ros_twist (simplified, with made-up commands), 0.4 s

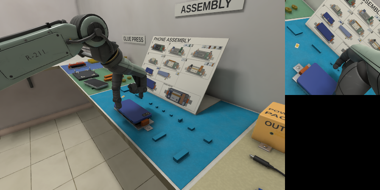R 484 197 67, 0 0 -100, 90 45 0, 59, tips 20 3 149, 20 110 150, 8 53 89, -13 48 80. Camera 374 -263 301, 29 86 -43, 94 -34 -4

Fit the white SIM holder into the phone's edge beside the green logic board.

twist: {linear: {x: 0.002, y: 0.035, z: -0.001}, angular: {x: 0.00, y: 0.01, z: 0.80}}
gripper: {position: 0.035}
thumb: {thumb_x: 0.004, thumb_y: 0.033, thumb_z: -0.040}
index: {index_x: 0.003, index_y: -0.035, index_z: -0.034}
middle: {middle_x: 0.000, middle_y: 0.000, middle_z: 0.000}
ring: {ring_x: 0.000, ring_y: 0.000, ring_z: 0.000}
